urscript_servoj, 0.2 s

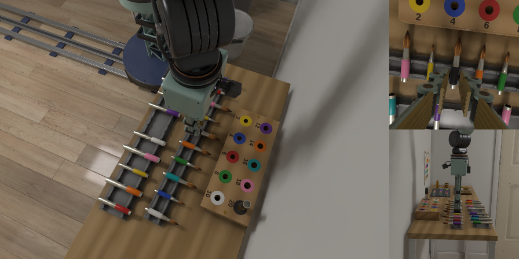R joints -39 49 101 0 30 132, 643 499 863, 0 0 -100, 100 -4 0, 21. Torso joints 164. Camera 882 596 1427, -36 -15 -92, -37 93 -1
servoj([-0.6838, 0.8513, 1.7709, 0.0000, 0.5208, 2.2970])
rq_move(225)
set_torso([0.164])

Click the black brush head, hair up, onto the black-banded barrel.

servoj([-0.6837, 0.8730, 1.7717, 0.0007, 0.4961, 2.2961])
